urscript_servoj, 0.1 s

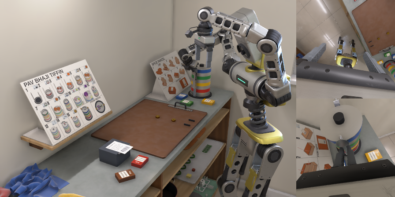R joints 33 123 -57 111 81 -98 141, 115 -623 213, -57 -42 -71, -58 81 -1, 10. L joints 158 13 -130 67 -26 106 -141, 389 109 507, 0 0 -100, 0 -100 0, 110. Torso joints 477. Base. Camera 1001 1452 928, -24 -89 -38, -97 26 0
servoj([0.5807, 2.1500, -1.0022, 1.9402, 1.4116, -1.7129, 2.4665]) # right
rq_move(232) # right
servoj([2.7566, 0.2232, -2.2644, 1.1673, -0.4524, 1.8526, -2.4618]) # left
rq_move(0) # left
set_torso([0.477])
set_base([0.000, 0.000, 0.0000])

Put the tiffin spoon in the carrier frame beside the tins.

servoj([0.5797, 2.1477, -1.0059, 1.9411, 1.4093, -1.7098, 2.4701]) # right
rq_move(255) # right
set_base([0.000, 0.000, -0.0004])
